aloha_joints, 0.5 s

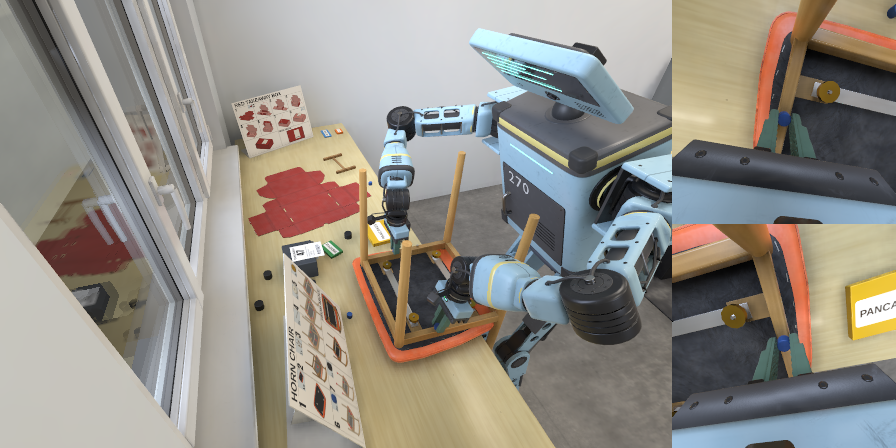R joints 103 35 -112 105 79 -68 73, 437 -160 83, -1 0 -100, -1 -100 0, 17. L joints 109 37 -123 117 57 -60 93, 435 170 84, 27 0 -96, 0 -100 0, 17. Torso joints 471. Base. Camera 807 709 945, -15 -77 -62, -97 24 -6
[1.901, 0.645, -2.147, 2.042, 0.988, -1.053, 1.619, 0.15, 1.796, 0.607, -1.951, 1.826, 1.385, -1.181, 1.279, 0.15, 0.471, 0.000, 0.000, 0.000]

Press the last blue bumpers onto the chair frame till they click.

[1.902, 0.643, -2.145, 2.040, 0.995, -1.053, 1.615, 0.29, 1.797, 0.605, -1.948, 1.823, 1.391, -1.184, 1.276, 0.29, 0.472, 0.000, 0.000, 0.000]
